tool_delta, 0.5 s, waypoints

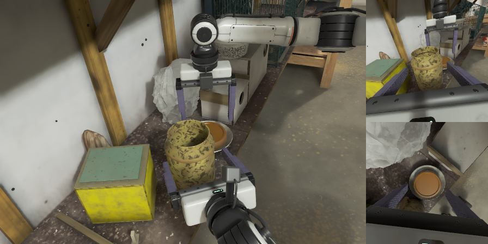R 25 489 648, -1 100 1, 100 1 0, 123. L -11 456 442, -24 26 93, 97 1 25, 128. Camera 583, -6 61 79, 100 9 0

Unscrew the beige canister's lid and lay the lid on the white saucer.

R471544419528512500505 L500499391500500500500
